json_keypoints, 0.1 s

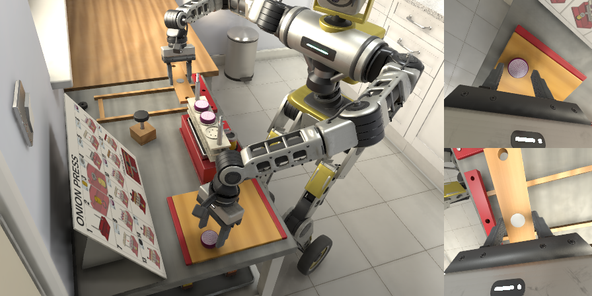R 291 -407 85, 11 23 -97, 91 -42 0, 55. L 617 130 43, 19 -2 -98, -7 -100 1, 58. Base. Camera 990 495 801, -54 -51 -67, -73 68 6
{"right": {"points": [278.3, -434.4, 201.5, 257.0, -390.9, 85.5, 325.4, -422.6, 85.5]}, "left": {"points": [594.7, 131.9, 161.2, 614.4, 90.6, 43.6, 620.1, 168.7, 43.2]}, "base": [0.0, 0.0, 0.000]}

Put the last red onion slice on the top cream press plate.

{"right": {"points": [278.3, -434.5, 201.8, 259.3, -392.0, 85.8, 323.1, -421.6, 85.8]}, "left": {"points": [596.4, 131.4, 147.4, 616.9, 90.7, 29.7, 622.6, 168.8, 29.7]}}
